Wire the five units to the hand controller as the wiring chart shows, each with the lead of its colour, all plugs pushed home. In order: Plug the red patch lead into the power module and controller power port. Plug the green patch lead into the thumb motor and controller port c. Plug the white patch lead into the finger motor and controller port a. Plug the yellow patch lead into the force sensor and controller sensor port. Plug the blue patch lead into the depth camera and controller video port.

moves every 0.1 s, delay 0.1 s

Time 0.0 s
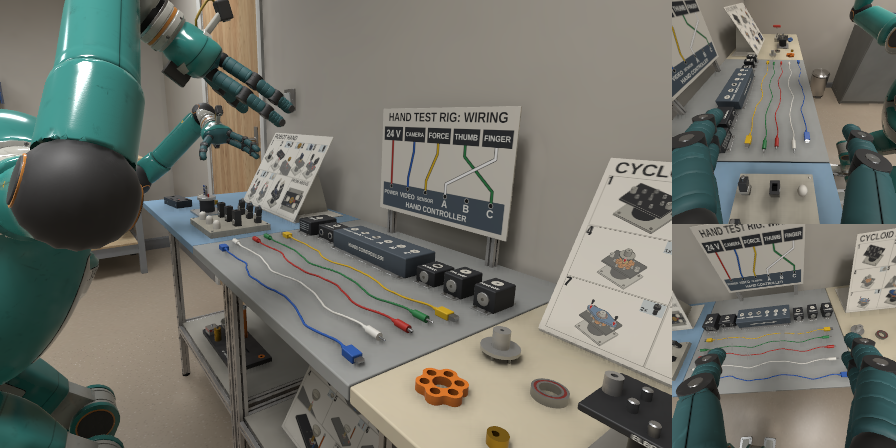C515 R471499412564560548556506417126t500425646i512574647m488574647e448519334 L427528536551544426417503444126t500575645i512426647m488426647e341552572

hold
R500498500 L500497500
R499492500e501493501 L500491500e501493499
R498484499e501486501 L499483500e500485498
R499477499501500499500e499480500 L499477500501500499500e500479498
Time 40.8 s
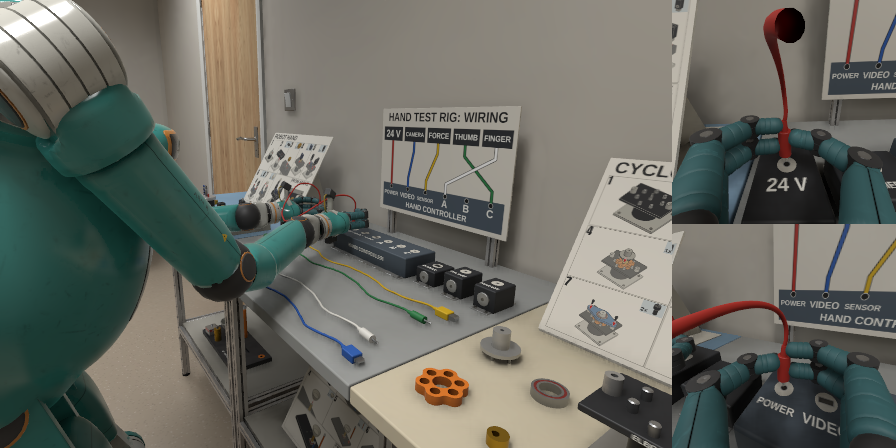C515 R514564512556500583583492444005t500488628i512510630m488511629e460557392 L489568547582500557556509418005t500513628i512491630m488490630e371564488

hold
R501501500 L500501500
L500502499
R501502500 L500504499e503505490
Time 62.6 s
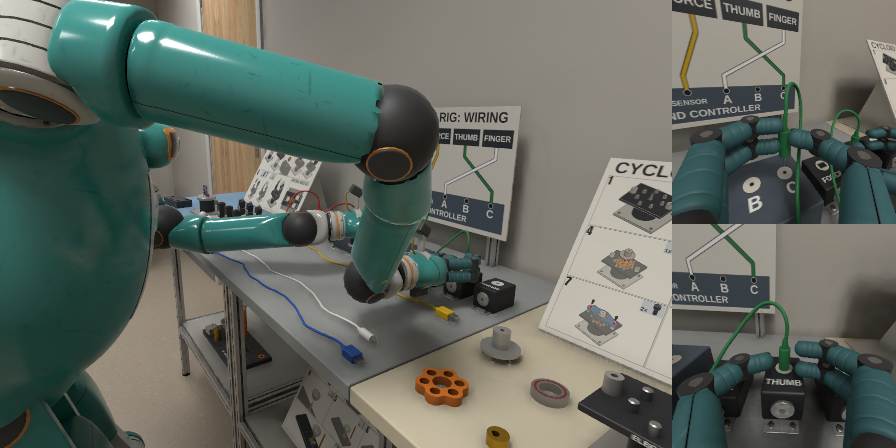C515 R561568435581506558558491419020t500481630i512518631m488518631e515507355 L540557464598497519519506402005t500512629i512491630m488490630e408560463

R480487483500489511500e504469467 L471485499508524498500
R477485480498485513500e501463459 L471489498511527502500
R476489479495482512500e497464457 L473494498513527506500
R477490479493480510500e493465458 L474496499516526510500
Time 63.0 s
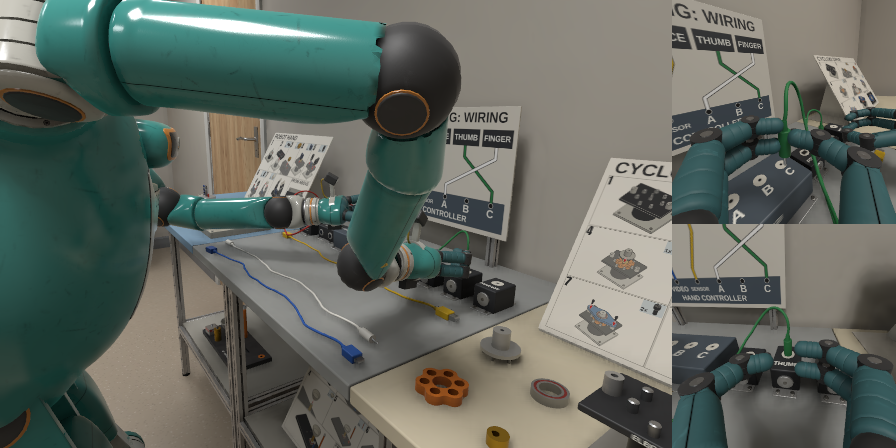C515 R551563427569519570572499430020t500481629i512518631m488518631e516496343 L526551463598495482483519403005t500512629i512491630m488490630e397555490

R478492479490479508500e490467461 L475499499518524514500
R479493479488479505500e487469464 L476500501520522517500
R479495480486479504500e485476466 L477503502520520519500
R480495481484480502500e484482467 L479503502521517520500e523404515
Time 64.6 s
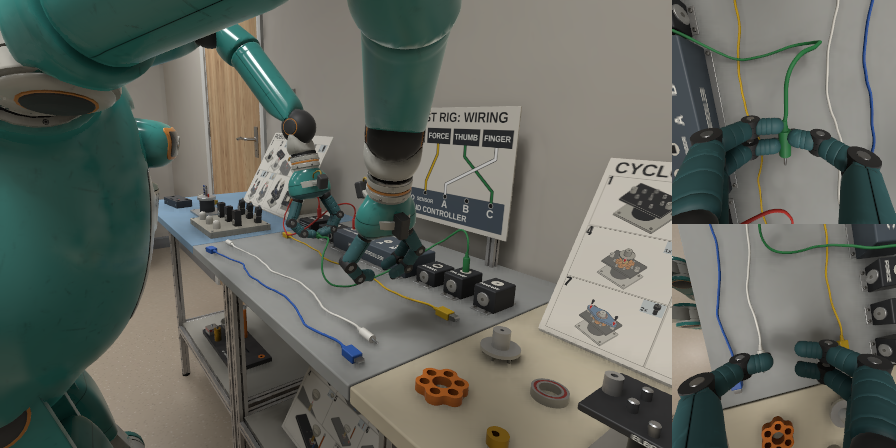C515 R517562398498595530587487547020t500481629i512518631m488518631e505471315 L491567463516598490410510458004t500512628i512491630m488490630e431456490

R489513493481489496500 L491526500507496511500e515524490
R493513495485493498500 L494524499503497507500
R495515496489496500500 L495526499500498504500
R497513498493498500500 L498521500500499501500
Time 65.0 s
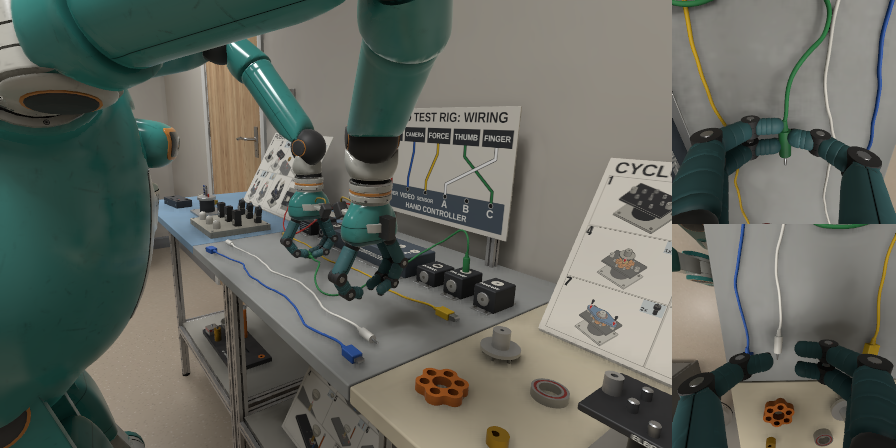C515 R513568394500600504579497561020t500481629i512518631m488518631e511472327 L487578463501600499412500453004t500512628i512491630m488490630e438465485

R498510499496500501500 L499515500
R499505500
L500501500
hold
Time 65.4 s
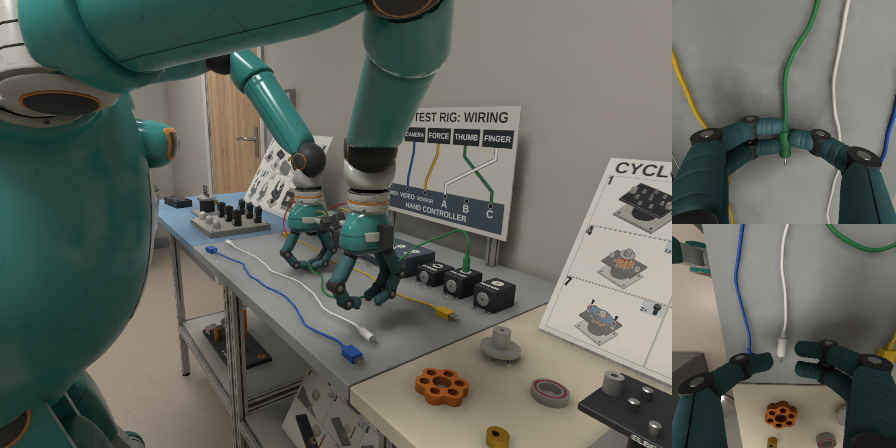C515 R512572394500600499579501562020t500481629i512518631m488518631e512474331 L487583463500600500412500452004t500512629i512491630m488490630e440470484

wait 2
L500501500t500493496i500505497m500506497
L500502500t500499500i500501500m500501500
L500503500t500501500i500499500m500499500
Lt500503500i500497500m500497500
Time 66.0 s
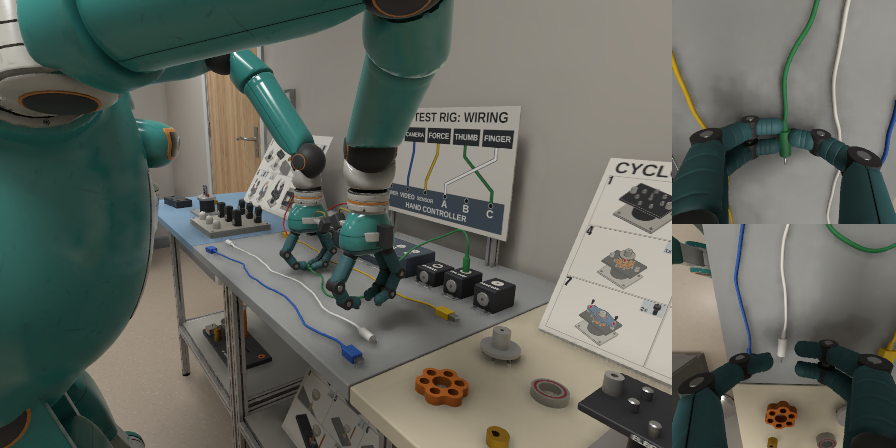C515 R512572394500600499579501562020t500481629i512518631m488518631e512474331 L486583463500600500412500452005t500513629i512491630m488489630e440470484

L500502500t500504499i500496499m500496499
L500502500t500506500i500492500m500494500
L500503499
L499503499i500495501
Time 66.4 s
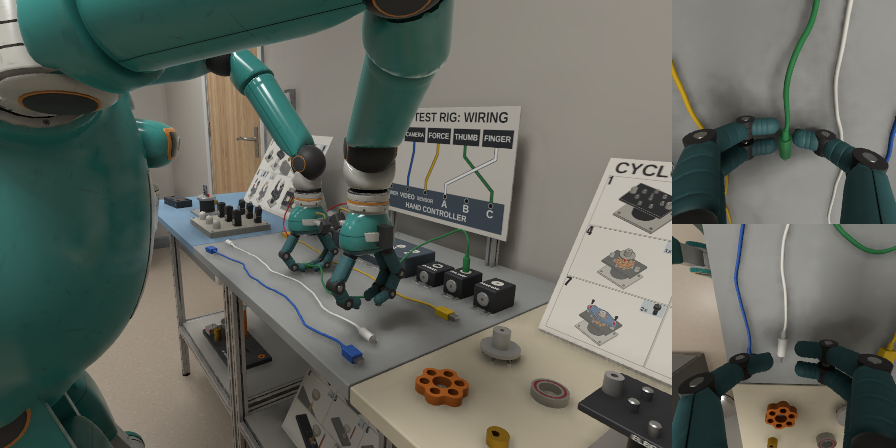C515 R512572394500600499579501562020t500481629i512518631m488518631e512474331 L487584463501600500412500452015t500518629i512486630m488485630e440471484

hold
L500501500
hold
Lm500499501
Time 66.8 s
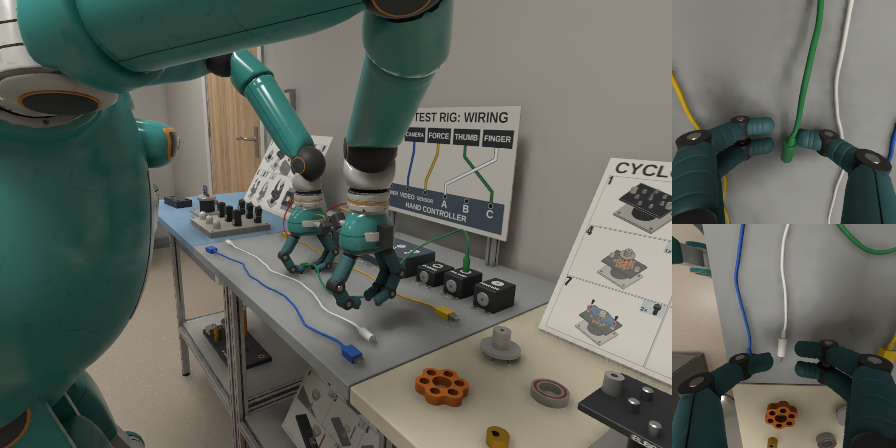C515 R512571394500600500579501562020t500481629i512518631m488518631e512474331 L486585463501600500412500452020t500520629i512483630m488483630e440471484

hold
Li500499501m500498502
L499501500500501500500t500495501i500503501m500503501
L498501500500507500500i500504501m500504501
L497501501500513500500t500495500i500505500m500505500
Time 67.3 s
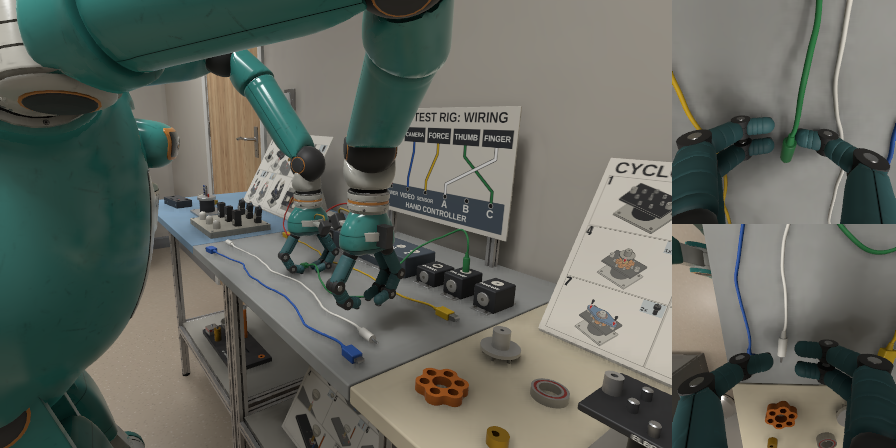C515 R512572394500600499579501562020t500481629i512518631m488518631e512474331 L486585463501600500411501454017t500518630i512484631m488484630e440471484

L495501501499516501500t500496500i500505500m500505500
L495501501499517501500t500497500i500505500m500505500
L496501501500516500500t500497500i500505500m500504500e498500503
R500500500 L496502501500515500500t500501500i500505500m500500501e499499502
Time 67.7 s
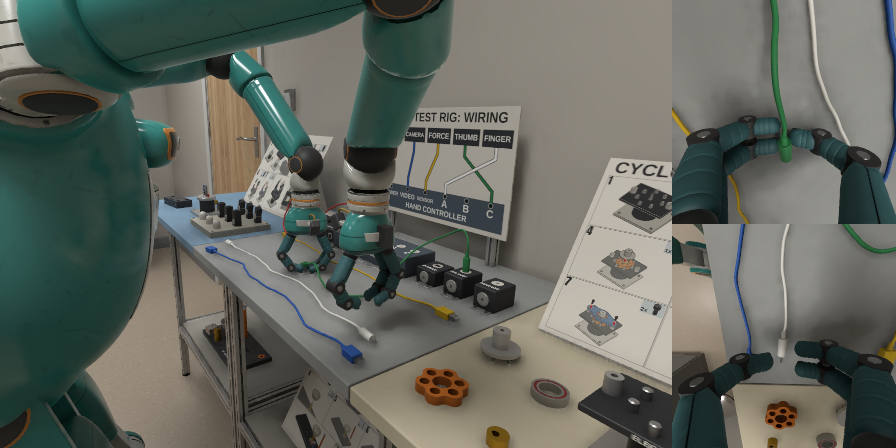C515 R512572394499600499579501562020t500481629i512518631m488518631e512474331 L485585463500600499403500476006t500513630i512489631m488489630e439472487

Re500497502 L497502500500510500500i500505500m500499500
Lt500501500i500499500m500501500
Lt500495497i500502498m500504498
Lt500490494i500505496m500508496
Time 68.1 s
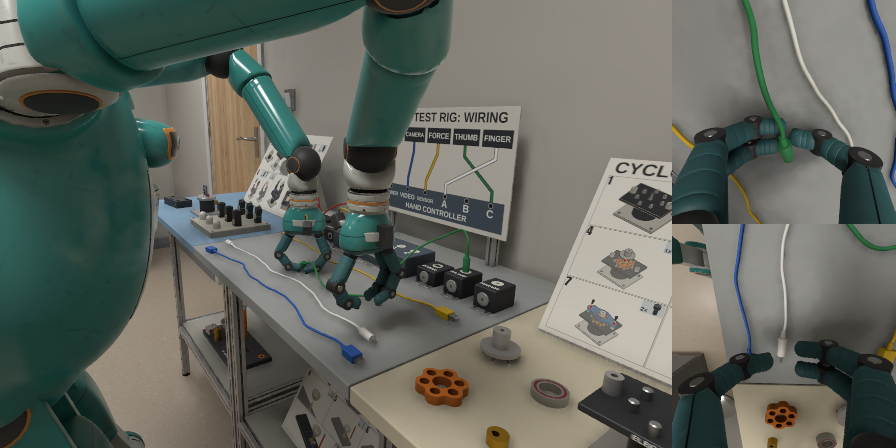C515 R512572394500600500579501562020t500481629i512518631m488518631e512473332 L484585463500600499401500488005t500513629i512493630m488490630e438471487

L500501500t500488493i500508495m500510495
Lt500491495i500507496
Lt500494498i500506498m500506498
Lt500494498i500506498m500505499
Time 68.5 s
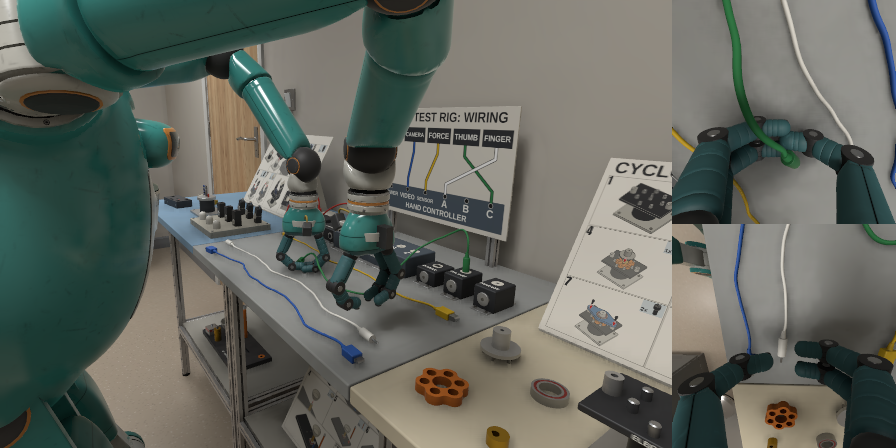C515 R512572394499600499579501562020t500481629i512518631m488518631e512473332 L484585463500600499401500488000t500505624i512498627m488497626e438472487

hold
Lt500493497i500507497m500506498
hold
Li500507497m500507497
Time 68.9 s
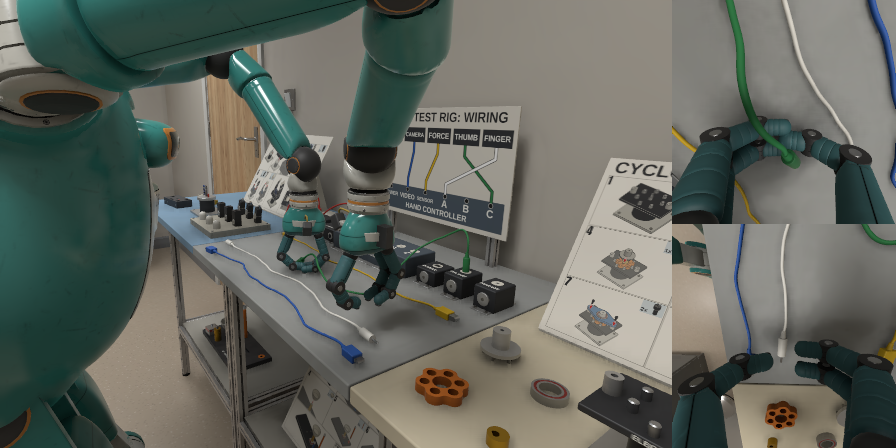C515 R512572394500600500579501562020t500481629i512518631m488518631e512473332 L484585463500600499401500487000t500504626i512499628m488498628e438472487

Lt500493496
Li500507496
Lt500492496
hold
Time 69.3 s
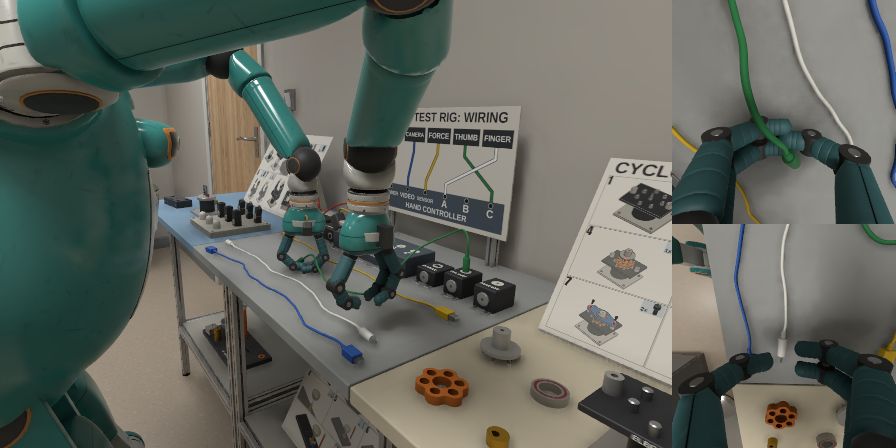C515 R512572394500600500579501562020t500481629i512518631m488518631e512473332 L484585463500600499401500487000t500503626i512499629m488498628e438472487

Lt500493496i500506496
Lt500494497i500505497m500505497
Lt500495497
hold
hold
